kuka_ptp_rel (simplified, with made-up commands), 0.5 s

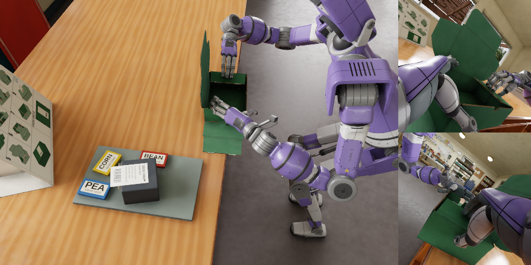R joints 73 41 -24 98 111 -80 -59, 494 -102 826, -2 50 -87, -3 87 50, 53, tips 15 13 124, 21 81 125, 4 81 125, -12 81 122. L joints 27 25 -1 126 83 -39 16, 460 69 819, 11 -96 -27, -95 -3 -31, 96, tips 15 36 106, 21 -130 107, 4 -131 108, -13 -131 104. Torso joints 257. Base. Camera 467 1089 1737, 8 -68 -73, -99 -14 2

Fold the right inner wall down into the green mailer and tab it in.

R: PTP_REL {A1 6.09, A2 0.66, A3 -8.36, A4 3.24, A5 -9.98, A6 -1.14, A7 7.47}
R: GRIP(44.1)
R: SET_thumb({thumb_x 0.1, thumb_y 4.8, thumb_z -0.4})
R: SET_index({index_x 0.0, index_y -6.5, index_z 0.0})
R: SET_middle({middle_x 0.2, middle_y -2.2, middle_z 0.2})
R: SET_ring({ring_x 0.0, ring_y -6.6, ring_z 0.0})
L: PTP_REL {A1 0.07, A2 0.04, A3 0.04, A4 0.12, A5 -0.11, A6 -0.03, A7 0.23}
L: SET_thumb({thumb_x -0.4, thumb_y -0.6, thumb_z 0.9})
SET_torso({t1 -0.8})
